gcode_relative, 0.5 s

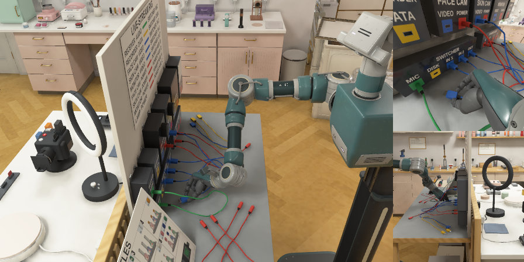R 612 -9 30, 56 21 -80, 35 -94 1, 7, tips 15 30 125, 15 60 126, 6 44 66, -9 40 59, -21 40 53. Base. Camera 576 896 972, 0 -81 -58, -100 3 -3

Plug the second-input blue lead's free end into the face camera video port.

G91 G1 X-8.6 Y-25.4 Z85.7 A-0.3 B0.2 C-15.4 S0.0
M100 (thumb) 0.5 3.0 -1.8
M100 (index) 0.5 -2.9 -1.5
M100 (middle) 0.1 1.2 -3.0
M100 (ring) -0.9 0.9 -1.3
M100 (little) -0.4 1.0 -1.8
